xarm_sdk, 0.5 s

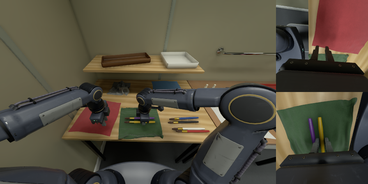R 365 -35 18, 0 0 -100, -100 0 0, 20. L 327 188 80, 0 0 -100, 100 0 0, 21. Base. Head 0 42. Camera 55 0 550, 74 0 -67, 0 -100 0
right.set_servo_cartesian([364.6, -35.0, 17.9, -179.9, 0.1, -89.8])
right.set_gripper_position(152)
left.set_servo_cartesian([327.2, 187.8, 80.1, 179.7, 0.1, 90.1])
left.set_gripper_position(165)
base.move(0.0, 0.0, 0.0)
head.move(-0.1, 42.1)

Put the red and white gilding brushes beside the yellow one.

right.set_servo_cartesian([364.2, -37.0, 33.8, -179.9, 0.1, -89.8])
base.move(0.2, 0.2, 0.0)
head.move(-0.1, 42.2)
